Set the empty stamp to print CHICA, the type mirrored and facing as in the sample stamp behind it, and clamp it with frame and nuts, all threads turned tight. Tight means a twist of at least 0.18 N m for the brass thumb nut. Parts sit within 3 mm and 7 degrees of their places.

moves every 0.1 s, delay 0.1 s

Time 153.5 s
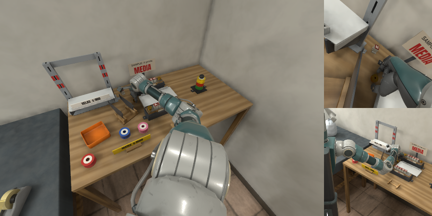C547 R456655417500600499453501588023t515520624i515573625m507544574r490540566l478539560e526606337 E428547

R501505499
R501505499
R500504498
R500503498
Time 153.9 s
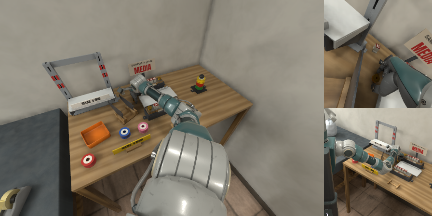C547 R456658417500600499453501588023t515520624i515573625m507544574r490540566l478539560e525606336 E428547

R500503498
R501503499
R501504498
R501499498
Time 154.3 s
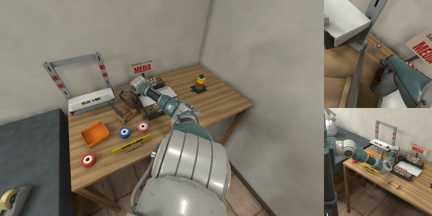C547 R455659417500600500453500588023t515520624i515573625m507544574r490540566l478539560e525607336 E428547

hold
hold
hold
hold
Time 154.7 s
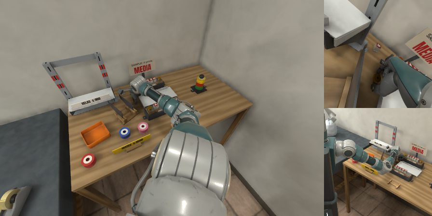C547 R456659417500600499453501588023t515520624i515573625m507544574r490540566l478539560e525607336 E428547

hold
R502499500501500500500
R503498500t500502500i500498500
R503498500t500504500i500497500l500500499
Rt500508499i501493499m500500498r500501498l501501498
R501499499t500512498i501489498m500500497r500500497l501500497
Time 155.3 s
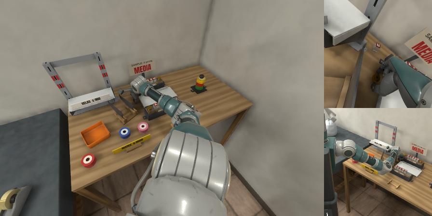C547 R456658417500600500453500588019t515523624i515571625m507544574r490540566l478539559e526606336 E428547

Rt500501500i500499500m500500501r500500501l500500501
Rt500497501i499504501
Rt500501500i500499500m500500501r500500501l500500501
Rt501507499i501492499m500500497r500501498l500500498
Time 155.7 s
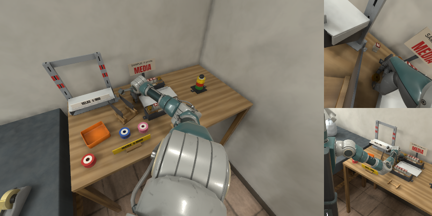C547 R456658417500600500453500588015t515526624i515569625m507544574r490540566l478539560e526606336 E428547

Rt501511497i501489497r500500497l501500497
Rt499500500i499502500m500500501r500500501l500500501
Rt500503500i500499500r500500501l500500501
Rt500507499i501494499m500500499r500501499l500501499
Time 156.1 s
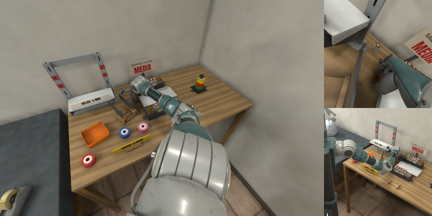C547 R456658417500600500453500588012t515529624i515567625m507543572r490540565l479539558e526606336 E428547

Rt501510498i502490498m500500497r500500497
Ri501491498r500500497l501501497
Rt500510497i501490497m500500497r500500497
Rm500500497r500500497l501501498
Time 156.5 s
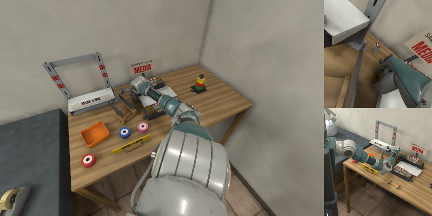C547 R456658417500600500453500588010t516530624i516566625m507544570r490541562l479540556e526606336 E428547

Ri501490498m500500497l500500498
R501498499m500500497r500500497l500500498
R501488498
R502476498500499500500m500500497r500501498l500501498
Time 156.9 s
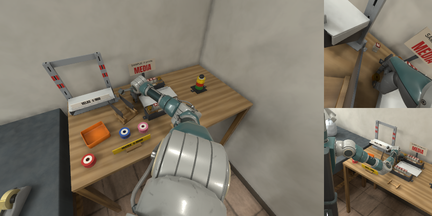C547 R457657417500600500453500588009t515530624i515566625m507544566r490541558l479541553e526606336 E428547

R510466497501495501500
R521463496500491500500
R535469494500487500500t501509498m500501499r499501499l500501499
R544476492500484500500
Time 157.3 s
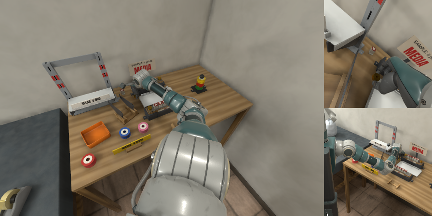C547 R465643416500600501443500582009t515530624i515566625m507544564r490542557l478542552e537600337 E428547

R550481491500482500500
R551482491500481500500m500501499r500501499
R550484490500481500500
R550486490500482500500
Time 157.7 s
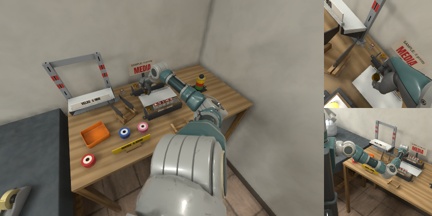C547 R485636413500600501423499564010t516530624i515566625m507545563r490543556l478542551e551599331 E428547

R550488491500482500500
R551490491499482500500
R551492491499482500500
R550497491500482500500
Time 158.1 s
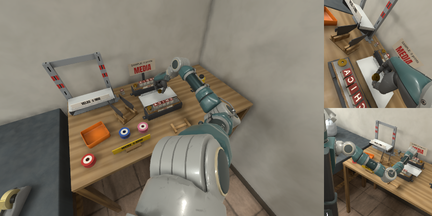C547 R507631409499600501409499541010t516530624i515566625m507545562r490543556l478542551e558598327 E428547

R545507491500486499500
R537516492499490499500
R525518495
R514515497500498500500
